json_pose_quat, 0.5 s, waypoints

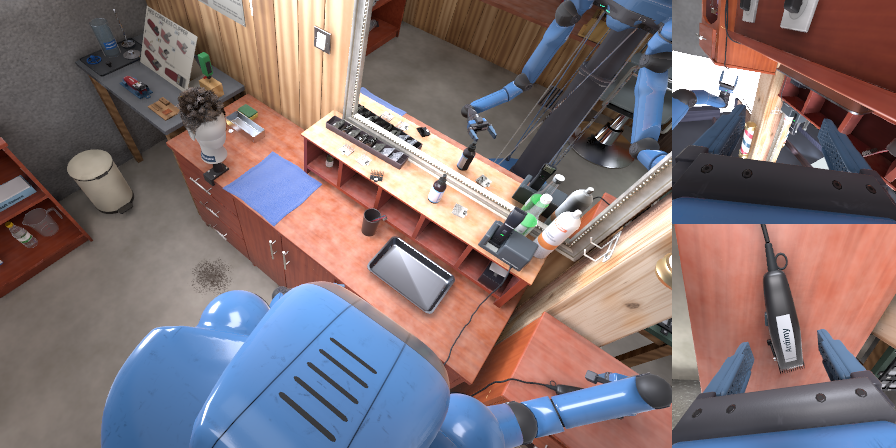R 443 -699 995, 14 -9 -99, 98 13 13, 82. L 464 118 807, 39 -92 2, 92 38 -13, 94. Base. Camera -63 -3 2095, 53 18 -83, 41 -91 7
{"right": {"position": [0.443, -0.699, 0.995], "rotation": [0.084, 0.659, 0.748, 0.013], "gripper": 0.082}, "left": {"position": [0.464, 0.118, 0.807], "rotation": [0.569, 0.350, 0.605, -0.433], "gripper": 0.094}, "base": [0.000, 0.000, 0.000]}

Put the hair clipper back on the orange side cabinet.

{"right": {"position": [0.429, -0.679, 1.018], "rotation": [0.199, 0.645, 0.738, -0.010]}, "left": {"position": [0.463, 0.118, 0.808]}}
